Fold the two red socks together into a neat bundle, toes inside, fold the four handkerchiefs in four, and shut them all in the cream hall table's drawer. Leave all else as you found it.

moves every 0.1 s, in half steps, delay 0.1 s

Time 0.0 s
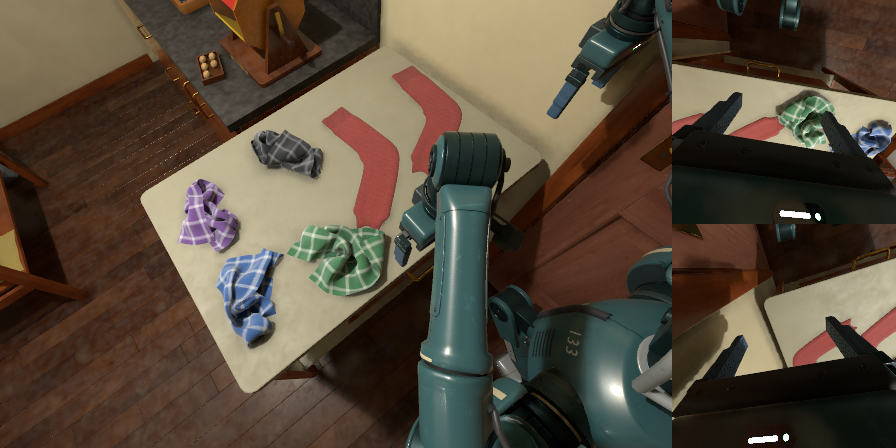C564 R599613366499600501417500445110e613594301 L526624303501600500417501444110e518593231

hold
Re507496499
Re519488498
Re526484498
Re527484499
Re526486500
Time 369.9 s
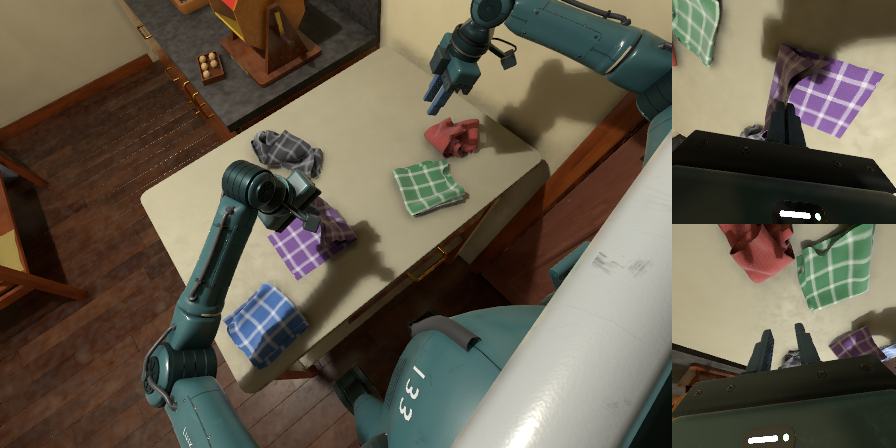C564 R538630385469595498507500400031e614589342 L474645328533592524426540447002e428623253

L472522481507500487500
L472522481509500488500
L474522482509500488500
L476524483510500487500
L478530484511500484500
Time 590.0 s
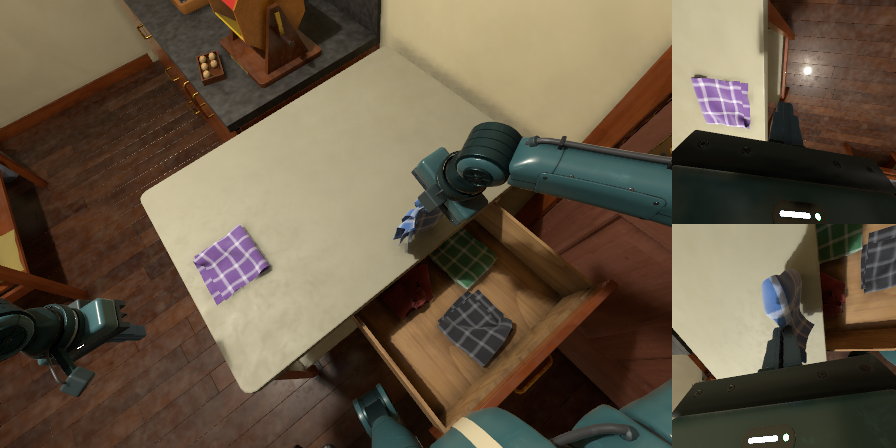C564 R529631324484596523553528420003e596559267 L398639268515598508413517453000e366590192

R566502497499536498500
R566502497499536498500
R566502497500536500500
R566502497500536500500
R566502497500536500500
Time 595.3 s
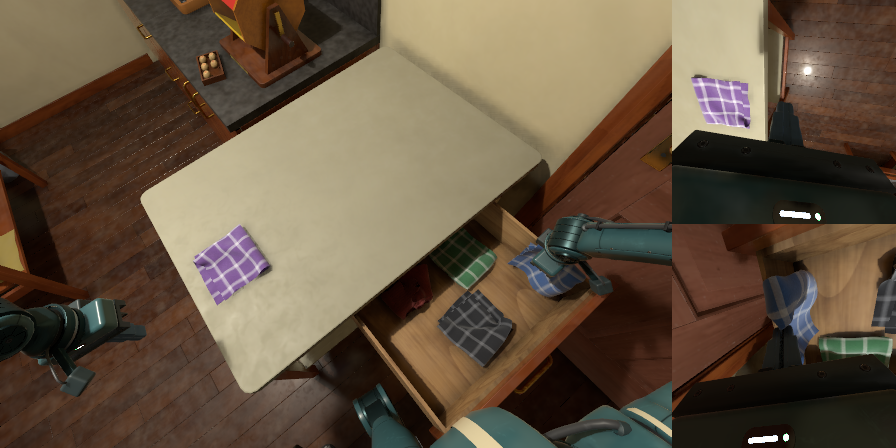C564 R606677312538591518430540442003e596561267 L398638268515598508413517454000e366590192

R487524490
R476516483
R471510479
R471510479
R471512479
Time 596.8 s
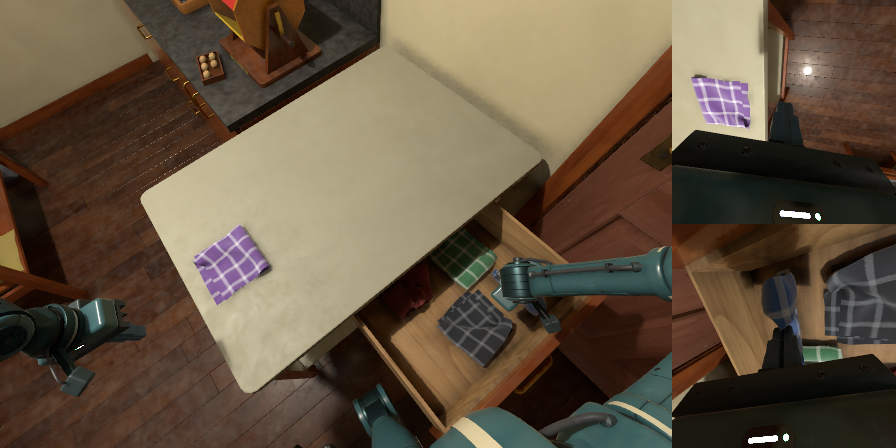C564 R588688298540590519431543442003e595572270 L398639268515598508413517454000e366590192

hold
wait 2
R495508496502500496500
R489516493502500493500
R487520490502498493500
R488518491504498492500
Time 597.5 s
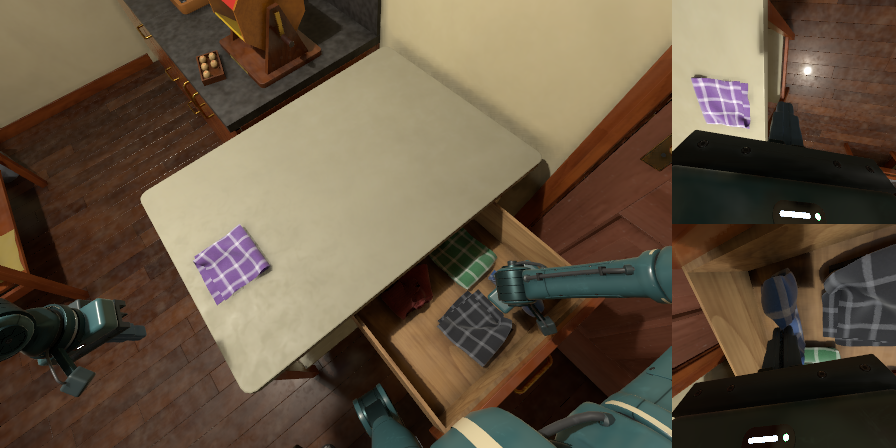C564 R587690298542588520432546442003e595575271 L398639268515598508413517454000e366590192

R488518491504500492500
R488520491504500492500
R491520492503498490500
R491520492503498490500
R492522493503500490500
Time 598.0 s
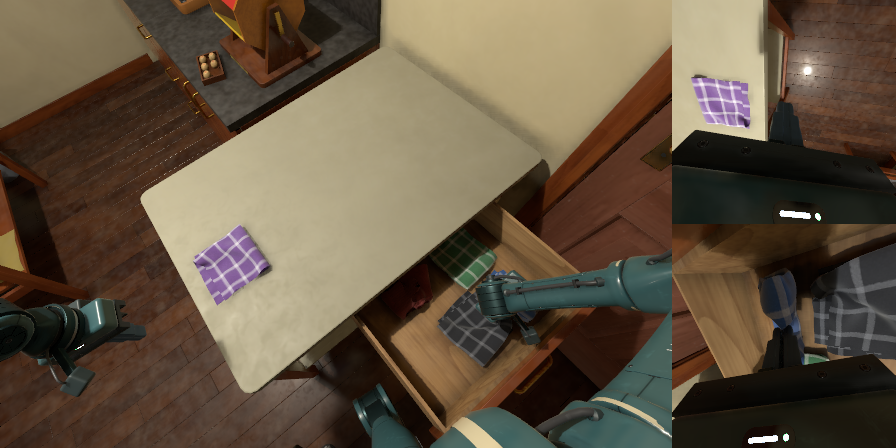C564 R584695295549584523437552443003e593584272 L398639268515598508413517454000e366590192

R492522493503500490500
R491520495501498492500
R491520495503498490500
R492522493503498490500
R492520493503498490500
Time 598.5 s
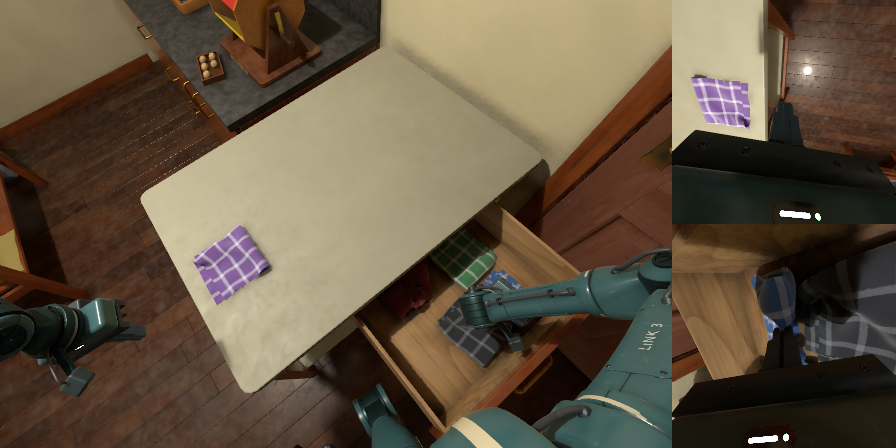C564 R582701294556579526442559443003e589593273 L398638268515598508413517454000e366590192

R495512496
R499504498500500497500
hold
hold
hold
hold
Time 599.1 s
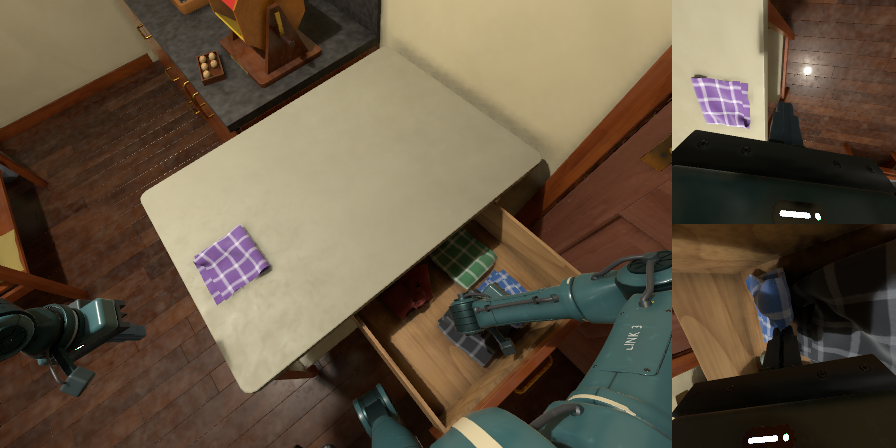C564 R581703293559576527446562443003e588598273 L398639268515598508413517454000e366590192

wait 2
R497500500
R492500496
R484498489502500499500e492506506
R482496486
R482498486502500499500
R483500485502500496500
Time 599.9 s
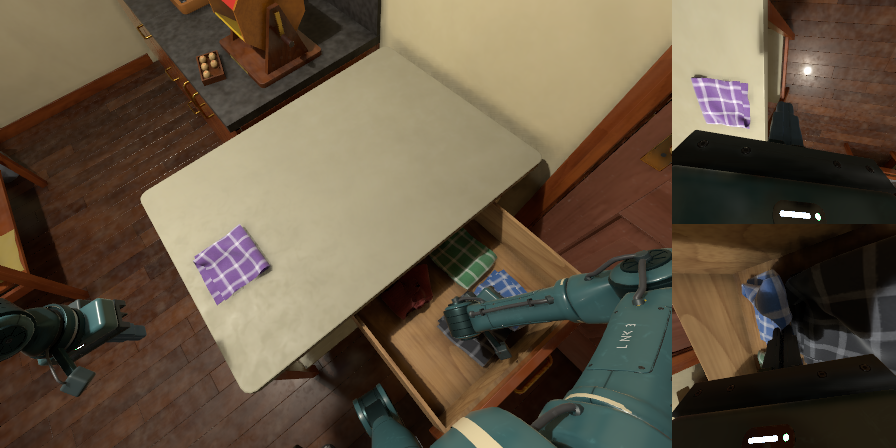C564 R577703291559576527446563444003e586599274 L398639268515598508413517453000e366590192

R482500486
R480502488
R482502486502500499500
R482502486503498498500
R483502488502498496500
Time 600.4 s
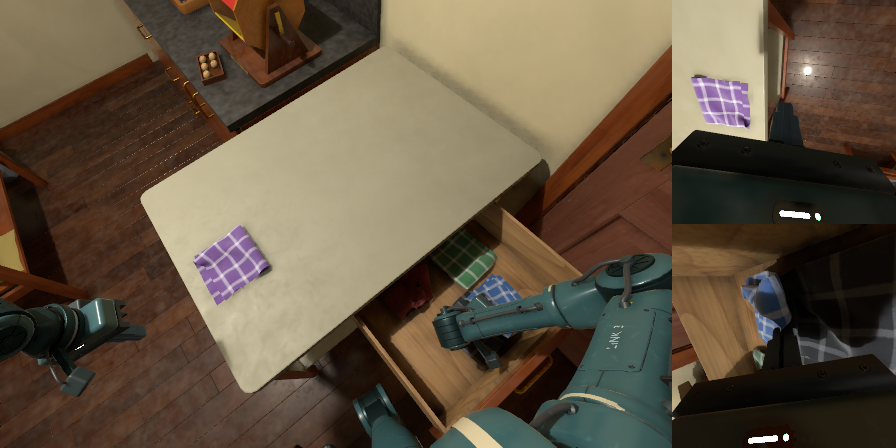C564 R572703287561574529447565445003e585603274 L398639268515598508413517454000e366590192

R491502492
hold
R500500500
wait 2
R498506501497502502500
R498510501494502505510
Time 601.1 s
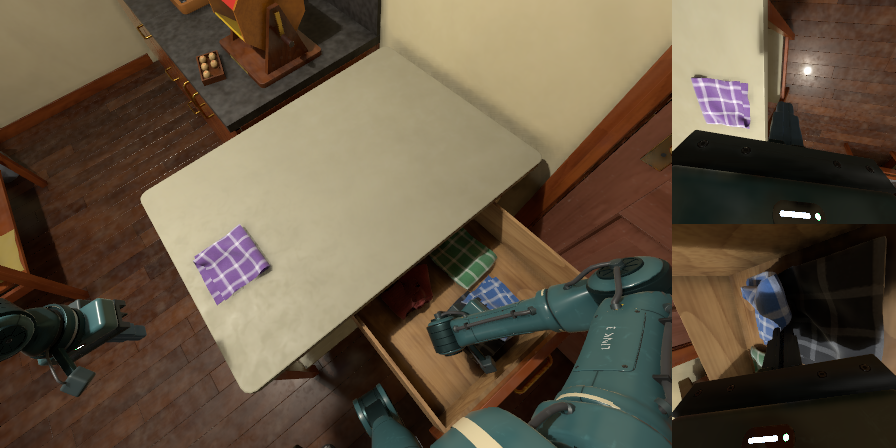C564 R571704286562573529449566445003e583605274 L398639268515598508413517454000e366590192

R498506501495500504508
R500498500497500500512
R498494497
R496492498
hold
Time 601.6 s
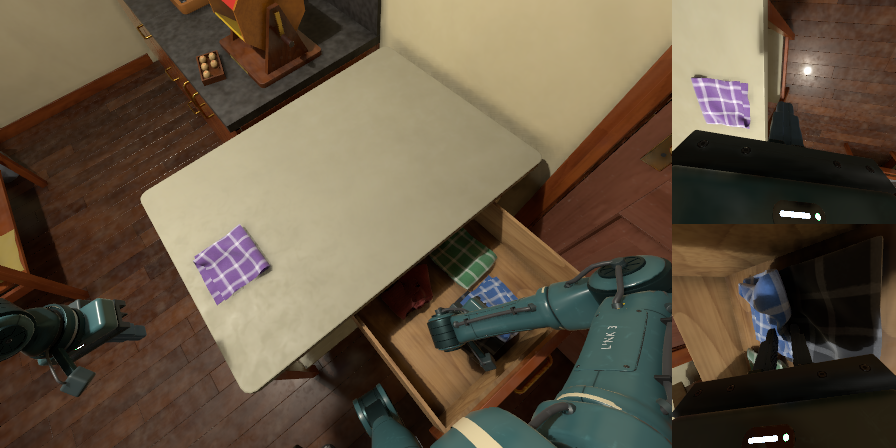C564 R570704285561575526447563443020e583604274 L398639268515598508413517454000e366590192

hold
hold
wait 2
R483496488500500503500
R469492476496502508500
R465484474491504512500
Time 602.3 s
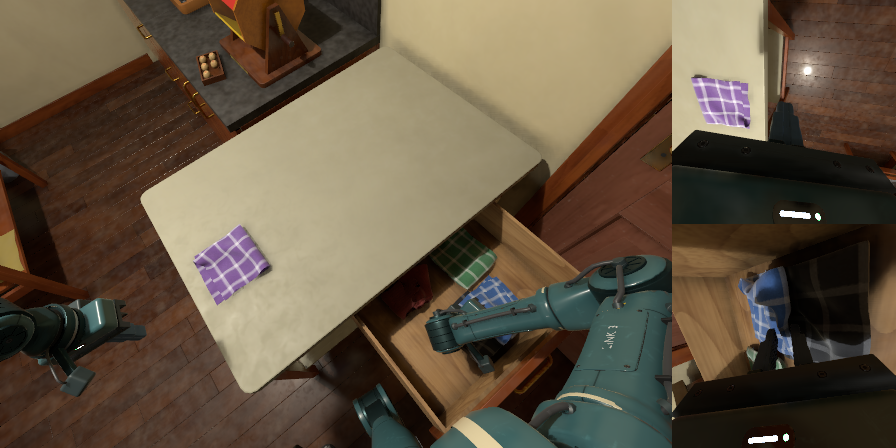C564 R567703284559576526446561442020e583604274 L398639268515598508413517453000e366590192

R471476479488504514497
R487472490491504515500
R504472502495502514496
R511470507497502512500
R512472509496502511497
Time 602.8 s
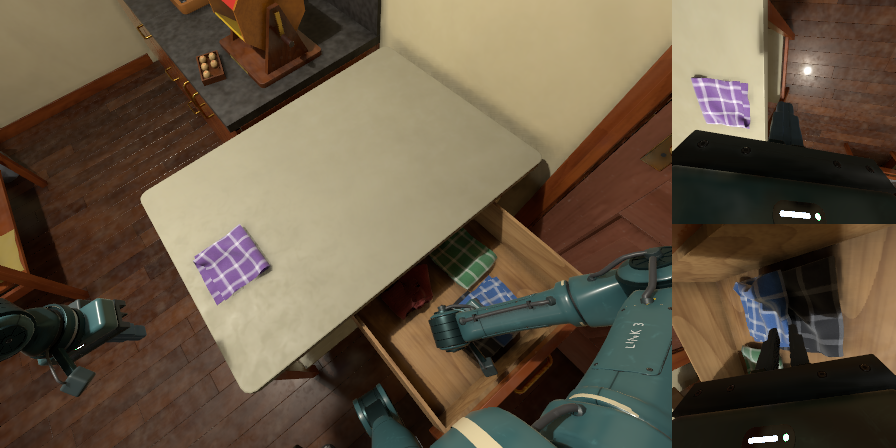C564 R564696281550585518437550440014e587597274 L398639268515598508413517454000e366590192

R519480515496502508500
R529488521498502507500
R533492523498500504500
R533492520497500502497
R533492520497500502500
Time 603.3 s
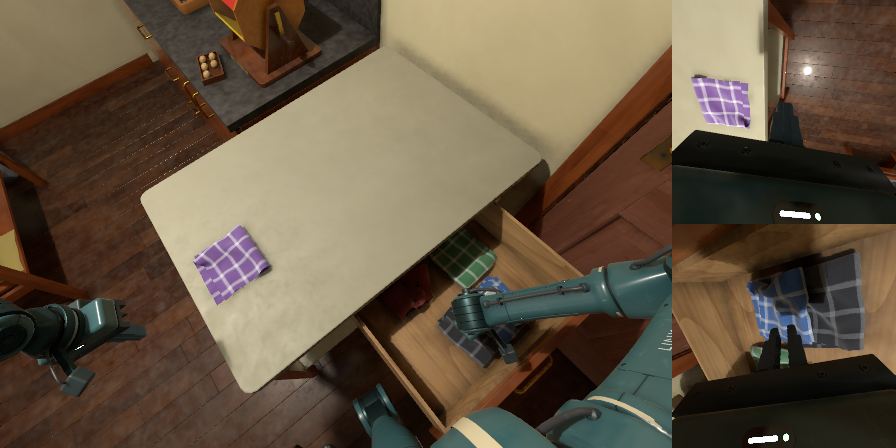C564 R570692285545588515434544440007e592586273 L398639268515598508413517454000e366590192

R530492519498502504500
R520496512
hold
R500500500
hold
R502502503
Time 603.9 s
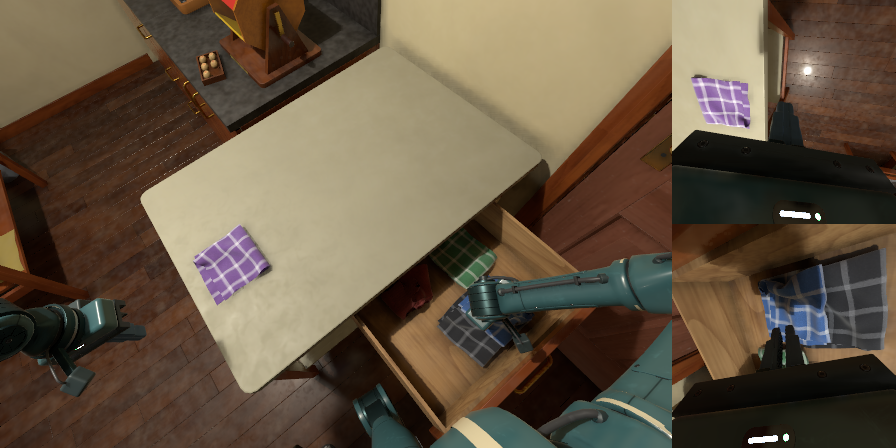C564 R575691288543589514432542440007e593580272 L398639268515598508413517454000e366590192

R516512511499498498500
R530522519499498496500
R538528523498500494500
R538528523499500496500
R534532521500500497500
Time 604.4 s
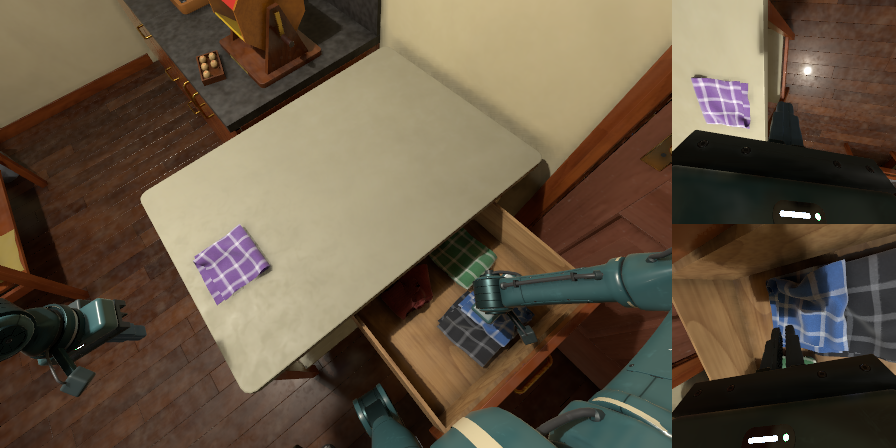C564 R582695293546588513434543439007e593582272 L398638268515598508413517454000e366590192

R532534521500500497500
R526538518
R524538514
R513526507
hold
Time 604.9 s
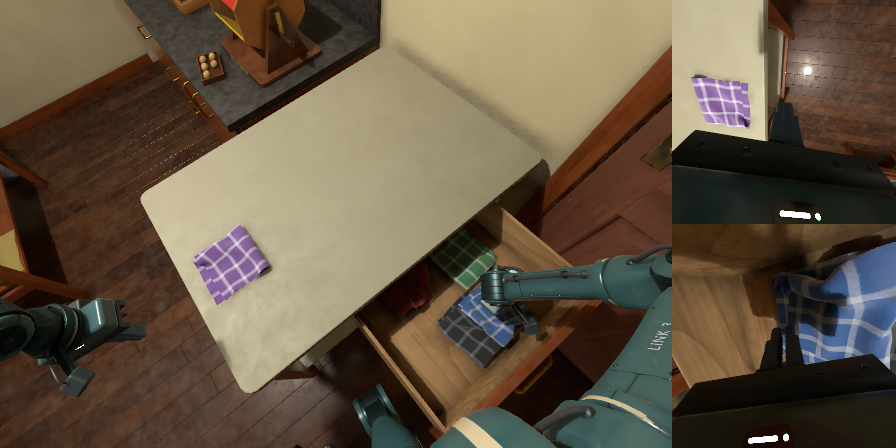C564 R589705298547587513434544439007e591589273 L398639268515598508413517454000e366590192

hold
hold
R501502502
R501506502
R500508500
R500508500
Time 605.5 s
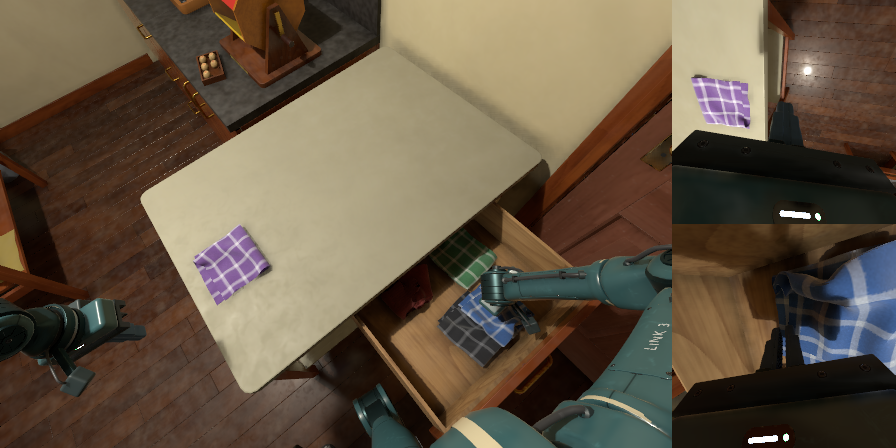C564 R590706298547587513434544439007e590590273 L398639268515598508413517453000e366590192

R500508500
R500508500
R499508498
R499510498
R500510500
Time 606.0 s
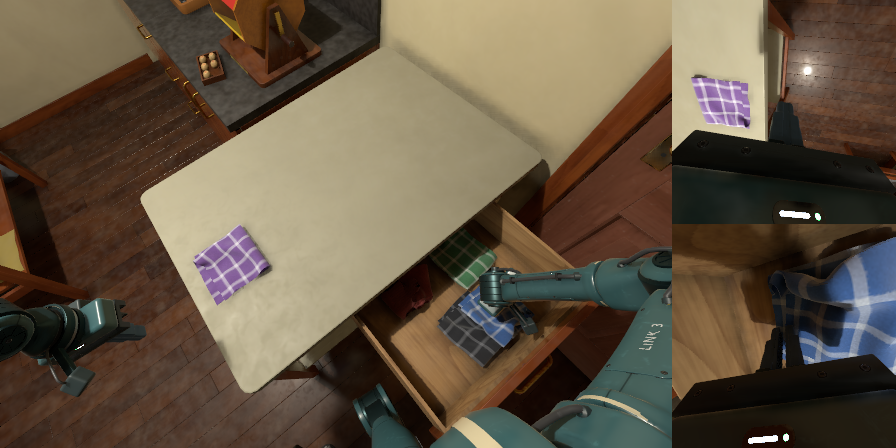C564 R589708298547587513434544439007e590592273 L398639268515598508413517454000e366590192

R500508500
R500500500
hold
hold
hold
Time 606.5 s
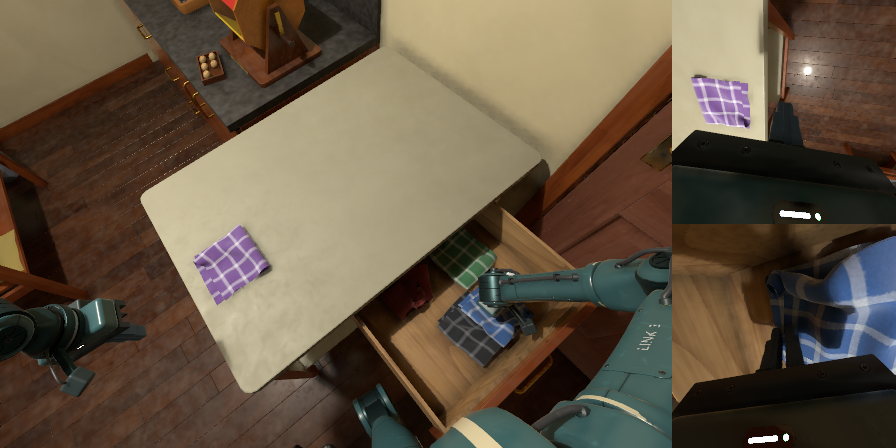C564 R589709298547587513434544439007e590593273 L399639268515598508413517454000e366590192

hold
hold
R500500500499500498500
hold
R501502502499500498500
R505502504
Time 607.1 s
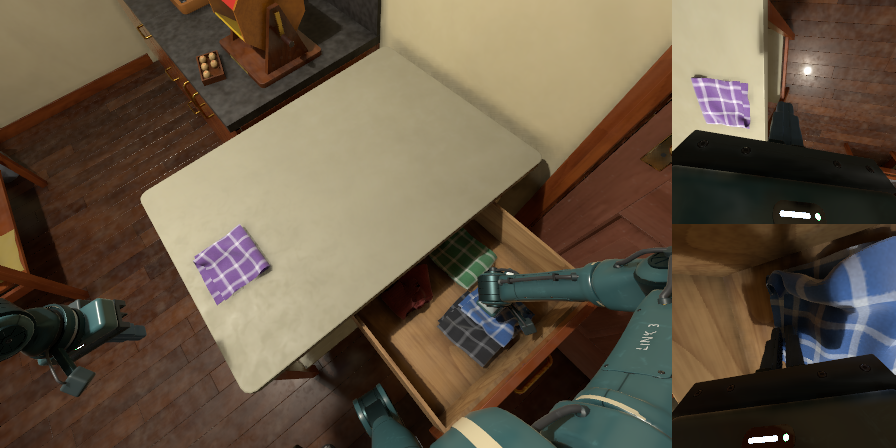C564 R589709298548587513435545439007e589593273 L398639268515598508413517454000e366590192

R509502505
R512502509
R513502510
R517502512
R518502514
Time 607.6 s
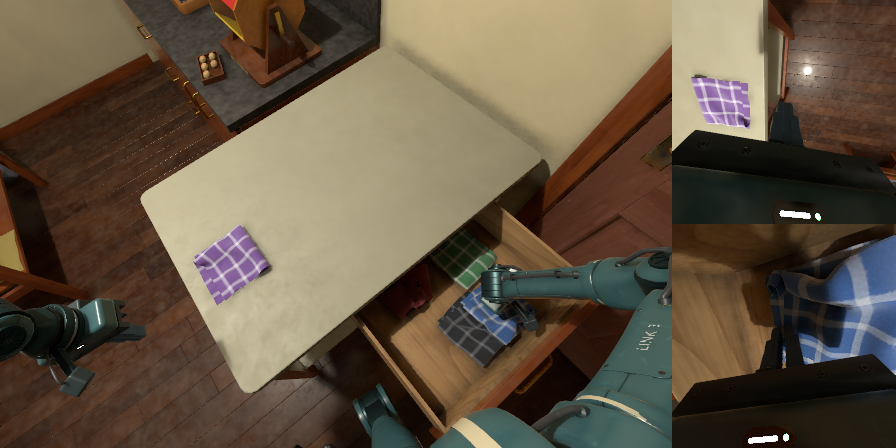C564 R592709300548587512435545439007e589593273 L398639268515598508413517454000e366590192

R518502514
R521502514
R521502514
R521500514
R518502514
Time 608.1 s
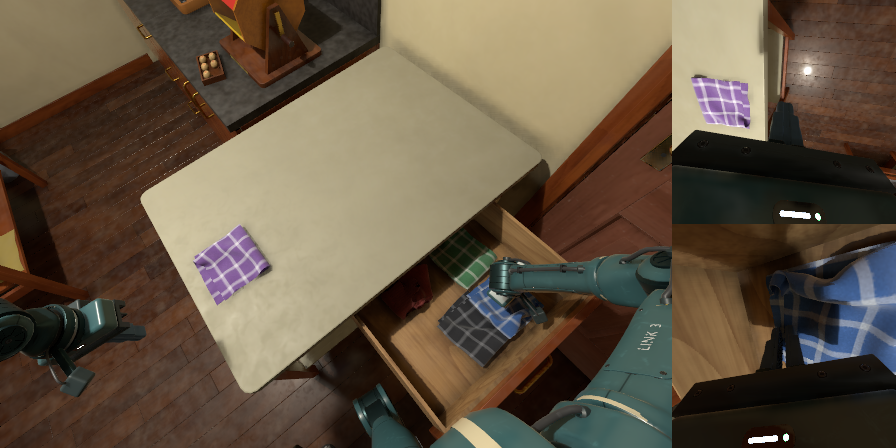C564 R597709303548587512435545439007e590593273 L398639268515598508413517454000e366590192

R517502512
R514500512
R515502509
R511502507
R506502505
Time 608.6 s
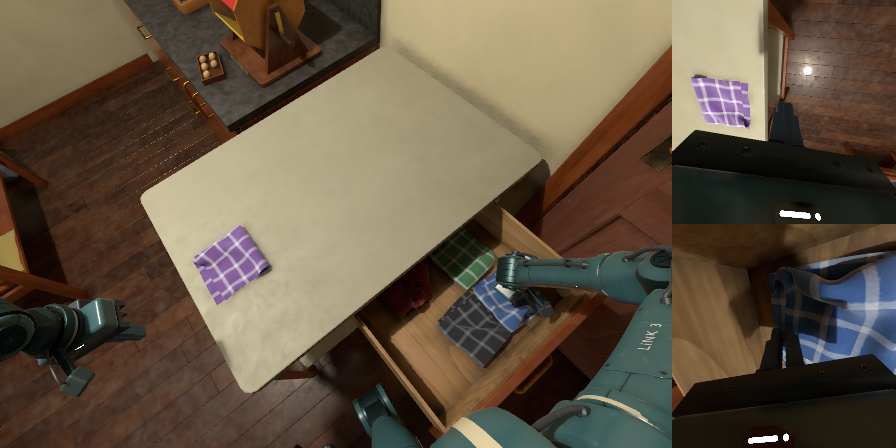C564 R601709306548587512435545439006e590593273 L398639268515598508413517454000e366590192

hold
hold
hold
R492466499499502506503
R480432498501502512507
R468418497501502517500
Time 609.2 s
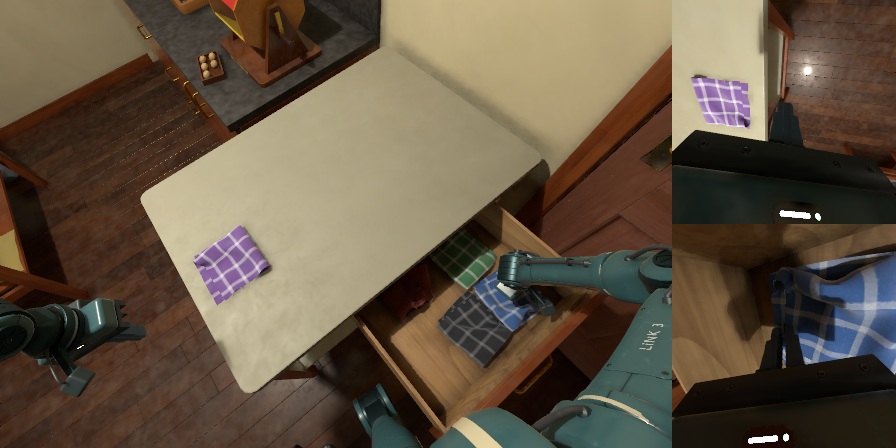C564 R601706307546588512434543439007e591590273 L399639269515598508413517453000e366590192

R456420496500502523504
R452424497500502523500
R448428498502502522503
R442432500500502520500
R437432501501502517503
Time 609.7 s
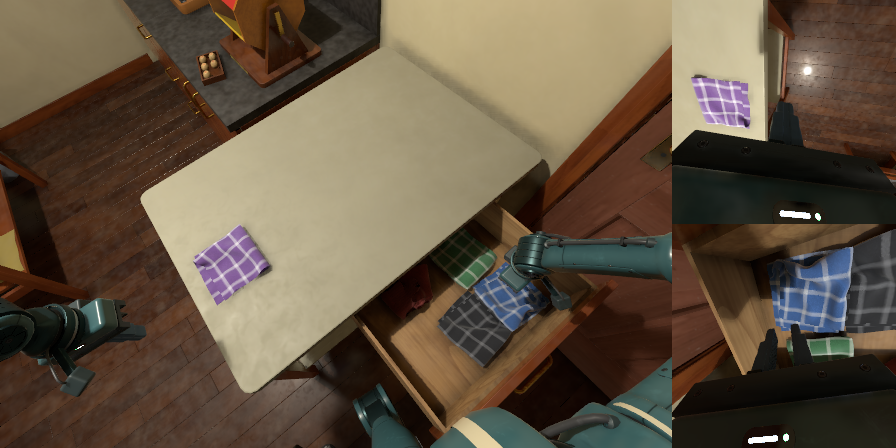C564 R589685306530595512426531441021e595568269 L398639268515598508413517453000e366590192

R436434502501500517500
R441442503501500514500
R463464501
R487488500500500503500
hold
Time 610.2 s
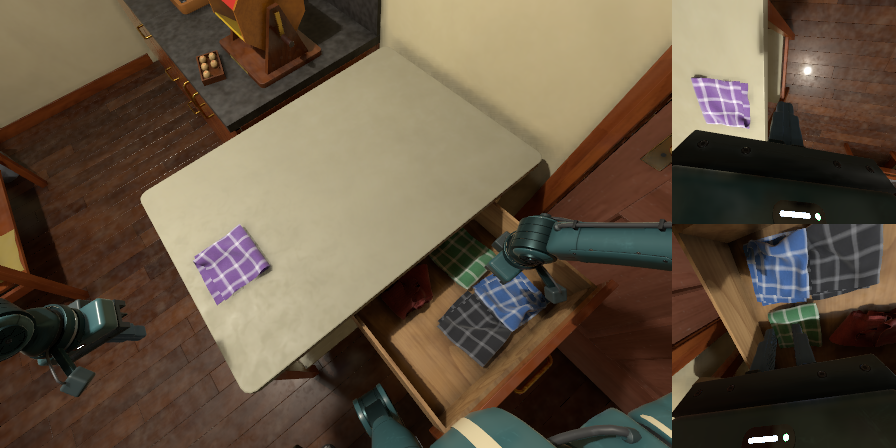C564 R575670306517598513422522441024e596557265 L398638268515598508413517454000e366590192

hold
R500500500
hold
R486486501500500503503
R458462502500500510500
R434454506501500514504
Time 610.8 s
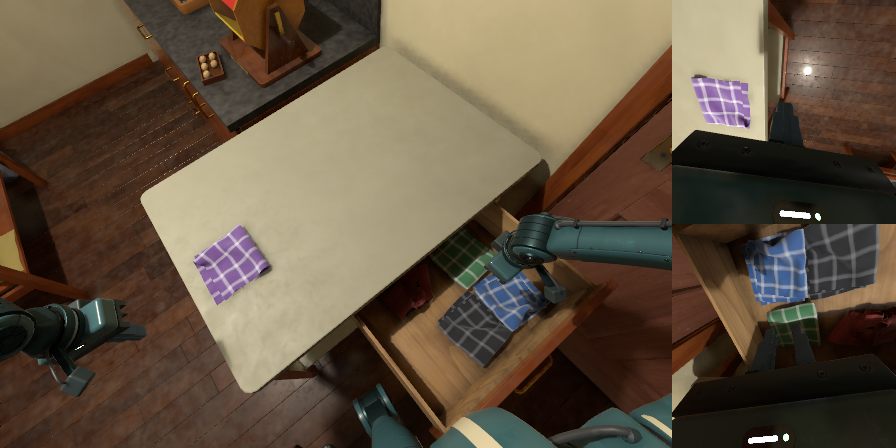C564 R573668306516598513422520441025e596556265 L399638268515598508413517454000e366590192

R419466507498500514500
R412478510495500514500
R410480512497500515500
R410480512498500514504
R410480512498498514500
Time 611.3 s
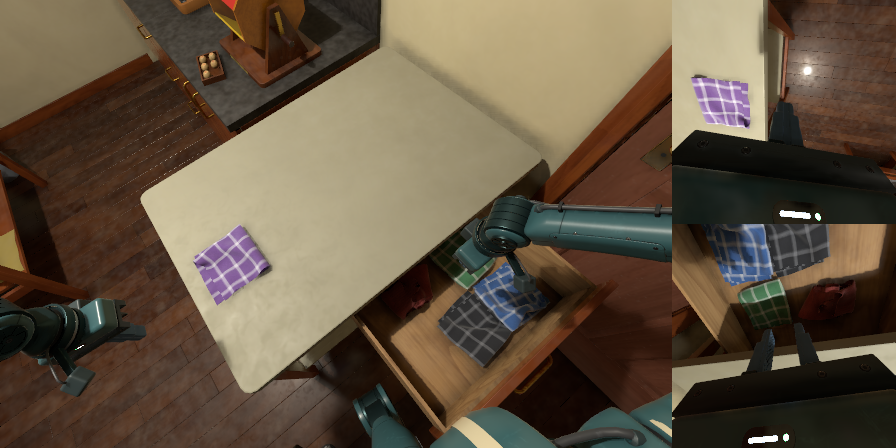C564 R552659308503599511420509441029e597558265 L398639269515598508413517453000e366590192

R411480513497498515500
R411478513497500515500
R412482510496500511504
R412486510498500507500
R412492510498500504500
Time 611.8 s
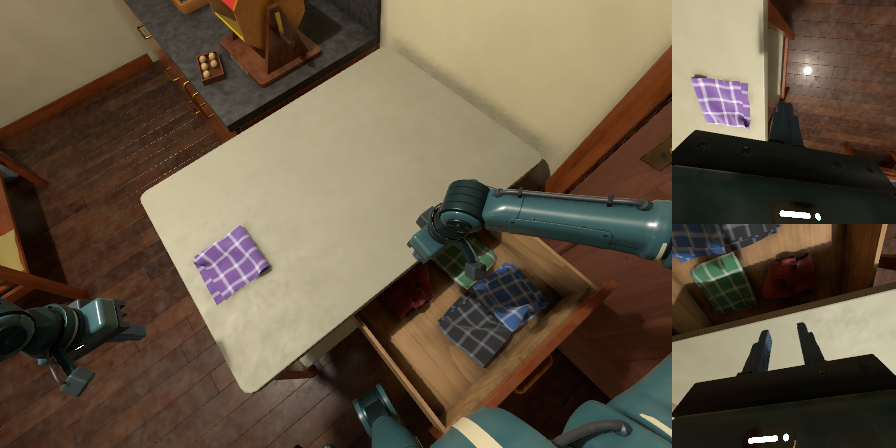C564 R528654311491599508420497440037e594572272 L398638268515598508413517454000e366590192

R412494510498500501500
R411496509497500500500e440572547
R412498508497500500500e432562546
R412496508497500500504
R414496506497500500500
